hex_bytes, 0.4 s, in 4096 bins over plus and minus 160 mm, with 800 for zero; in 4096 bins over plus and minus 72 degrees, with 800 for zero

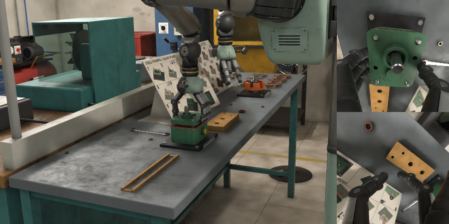R 226 340 1822, 0 100 -1, 24 -1 -97, 17, tips 0 -19 145, 23 102 129, 0 16 147, -23 102 130. L 63 412 1534, -2 100 -1, -91 -2 42, 92, tips 0 58 145, 23 -52 147, 0 -52 147, -23 -52 147. Base. Camera 511, -1 25 97, 100 4 0

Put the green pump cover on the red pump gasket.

800800800800800800DB68008008008008008008008008008008008007FF7FC87480080080063C800800800800800800800800800800800800800800800
